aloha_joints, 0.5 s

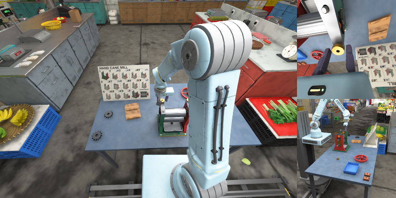R joints -19 22 -4 119 -10 45 -2, 463 118 251, 1 0 -100, -9 100 0, 40. Torso joints 595. Base. Head 0 49. Camera 18 184 779, 65 0 -76, 0 -100 0
[-0.337, 0.377, -0.061, 2.081, -0.176, 0.790, -0.041, 0.56, 0.595, 0.000, 0.000, 0.000, -0.002, 0.860]

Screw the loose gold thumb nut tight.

[-0.091, 0.346, 0.216, 2.145, -0.324, 0.758, -1.006, 0.56, 0.595, 0.000, 0.000, 0.000, -0.003, 0.860]
